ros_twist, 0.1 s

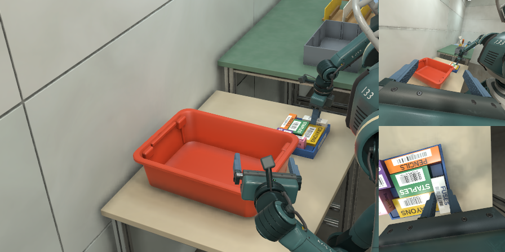R 281 -472 54, 16 -3 -99, -21 -98 0, 27. L 329 323 434, 27 -96 -7, -95 -26 -16, 110. Base. Camera 153 1324 1193, 27 -79 -54, -96 -28 -7

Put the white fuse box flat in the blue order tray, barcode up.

right_twist: {linear: {x: 0.001, y: 0.001, z: -0.007}, angular: {x: 0.00, y: 0.00, z: 0.00}}
right_gripper: {position: 0.037}
left_twist: {linear: {x: 0.000, y: 0.000, z: 0.000}, angular: {x: 0.00, y: 0.00, z: 0.00}}
left_gripper: {position: 0.110}
cmd_vel: {linear: {x: 0.000, y: 0.000}, angular: {z: 0.00}}
